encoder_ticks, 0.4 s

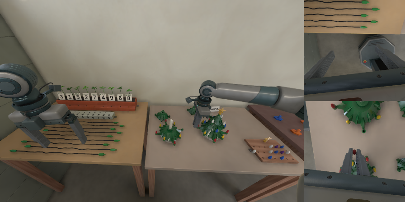R joints 97 59 -102 112 91 -84 -24, 549 -342 876, -1 0 -100, 97 -23 -1, 12. L joints 137 59 -123 134 112 -81 66, 416 301 1014, 0 0 -100, 0 -100 0, 128. Torso joints 634. Base. Camera 142 -11 1376, 81 -10 -58, -12 -99 0
3155,2715,890,3322,3089,1095,1775,12,3602,2723,646,3571,3320,1122,2801,128,634,0,0,2048

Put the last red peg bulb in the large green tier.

3111,2613,883,3250,3063,1141,1713,11,3600,2724,645,3574,3317,1125,2803,128,637,0,0,2048
